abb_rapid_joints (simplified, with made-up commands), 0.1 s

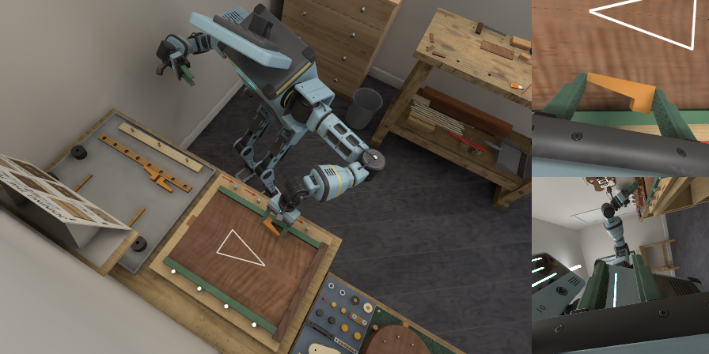R joints 26 50 9 134 134 -62 -143, 328 -177 233, 0 100 0, 0 0 -100, 31. L joints 129 99 -99 119 77 -73 32, 423 523 117, 42 7 -90, 18 -98 0, 79. Torso joints 417. Base. Camera 777 761 1267, -35 -32 -88, -78 62 9
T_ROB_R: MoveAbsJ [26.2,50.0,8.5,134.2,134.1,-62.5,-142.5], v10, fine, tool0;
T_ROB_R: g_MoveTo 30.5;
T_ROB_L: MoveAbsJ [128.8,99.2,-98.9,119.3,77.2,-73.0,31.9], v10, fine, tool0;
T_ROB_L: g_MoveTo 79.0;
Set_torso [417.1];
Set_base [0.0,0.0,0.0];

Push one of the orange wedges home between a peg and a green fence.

T_ROB_R: MoveAbsJ [26.1,50.0,8.5,134.4,134.0,-62.3,-142.4], v150, fine, tool0;
T_ROB_L: MoveAbsJ [128.7,99.2,-98.9,119.3,77.2,-73.0,31.9], v300, fine, tool0;
T_ROB_L: g_MoveTo 69.5;
Set_base [-1.0,-7.8,5.2];
